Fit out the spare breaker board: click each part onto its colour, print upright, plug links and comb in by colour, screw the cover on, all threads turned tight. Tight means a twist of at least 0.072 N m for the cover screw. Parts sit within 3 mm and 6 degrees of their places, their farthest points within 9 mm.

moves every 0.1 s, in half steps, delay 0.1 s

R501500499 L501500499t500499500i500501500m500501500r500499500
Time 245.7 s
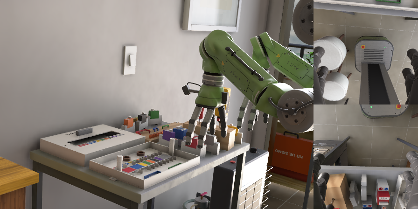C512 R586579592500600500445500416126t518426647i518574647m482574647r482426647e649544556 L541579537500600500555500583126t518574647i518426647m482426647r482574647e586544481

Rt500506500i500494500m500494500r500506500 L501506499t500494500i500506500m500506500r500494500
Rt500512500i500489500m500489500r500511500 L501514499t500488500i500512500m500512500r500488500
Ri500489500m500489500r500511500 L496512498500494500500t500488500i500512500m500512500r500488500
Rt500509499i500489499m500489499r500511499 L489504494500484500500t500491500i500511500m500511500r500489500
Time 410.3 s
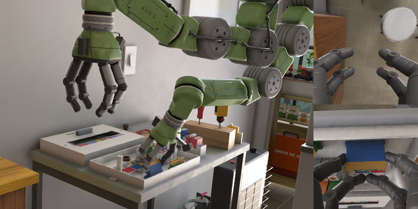C512 R503605547465590525440499420054t517466646i518535646m482508640r482492640e586543578 L471545456500600500586500450039t518528646i518473646m482473646r482528647e528509500

R521530503
R521530503
Rt501523494m500499499r500501499
Ri500468491
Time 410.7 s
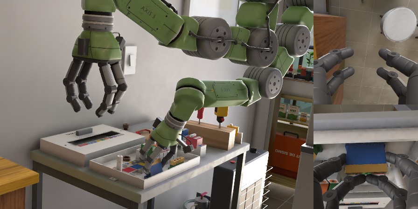C512 R503606546465590525440499420054t517466646i518535646m482507640r482493640e586543578 L471545456500600500586500450039t518528646i518473646m482473646r482528647e528509500

Rt501522495i500469492m500501500r500499500
R515522505
R511514503t501522494i500468491m500499500r500501500
R505506503
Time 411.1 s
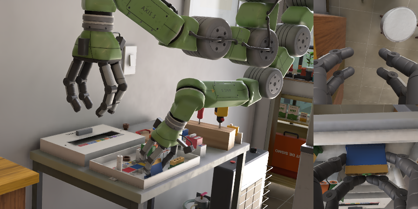C512 R503606546465590525440499420054t517466646i518536646m482507640r482492640e586543578 L471545456500600500586500450039t518528646i518473646m482473646r482528647e528509500

R503502503
R501498501
R503496500
hold
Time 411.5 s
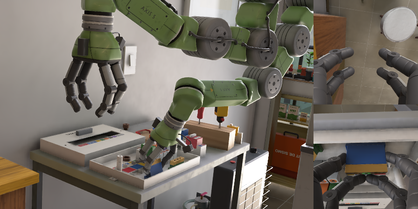C512 R503606546466591525440500420054t518466646i518536646m482507640r482493640e586543578 L471545456500600500586500450039t518528646i518473646m482473646r482528647e529509500

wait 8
Ri501469492
hold
Ri501468492m500499500
Rt500521495i501468491m500500499r500501500
Ri501468491m500501500r500499500
Ri501469491
Ri502469492
Ri502468491m500499500r500501500
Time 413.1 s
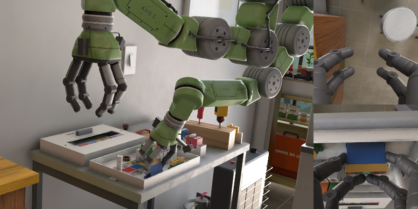C512 R503605546466591525440500420054t518466646i518536646m482507640r482492640e586542578 L471545456500600500586500450039t518528646i518473646m482473646r482528647e529509500

Rt500522494i502468491
R501498501i502468491
R498498504501500501500i502468491
R498498504503500506500i502468491
R501496501506500510500t500521495i502469492
R506498500510500515500i502469492
